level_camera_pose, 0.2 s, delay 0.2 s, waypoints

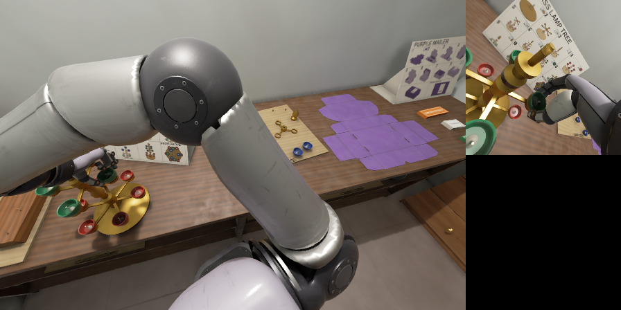R -321 345 193, 0 100 0, 6 0 100, 36, tips 12 14 105, 20 62 105, 5 63 106, -9 37 47. Base. Head -31 54. Camera 556, 0 81 59, 100 0 0
R420586298500600500506500600036t500500500i500500500m500500500r500500500 B500500500 E500500

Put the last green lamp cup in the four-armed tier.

R422580298500600500506500600042t500498500i500504500m500504500r500499500
